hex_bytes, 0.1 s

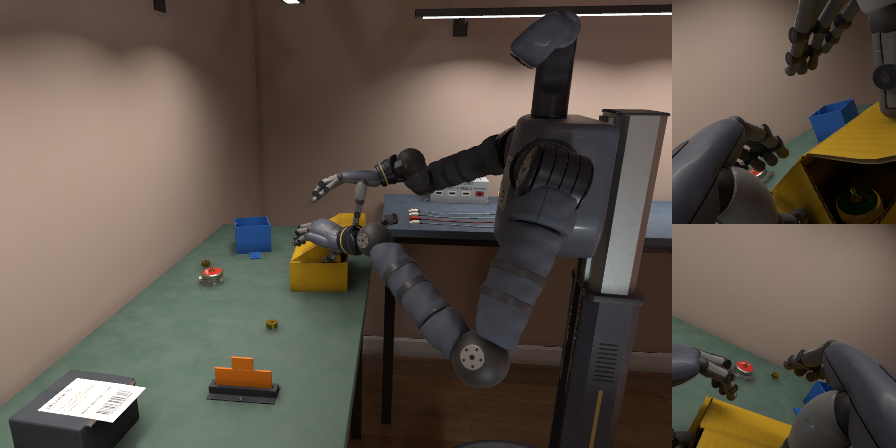R -2 310 1184, -50 86 -14, -86 -47 17, 96, tips 14 -14 122, 21 104 125, 3 106 125, -13 107 122, -29 104 102. L -45 392 1119, -32 75 58, 69 61 -40, 55, tips 15 -16 124, 21 -86 126, 4 -86 125, -13 -87 121, -28 -89 109. Base. Camera 501, 0 28 96, 100 0 0

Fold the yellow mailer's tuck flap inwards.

7F57E78327F47FF7FC00080080080080080080080080080080080080080080080080080080080080080049D7FE816804800800800800800800800800800800800800800800800
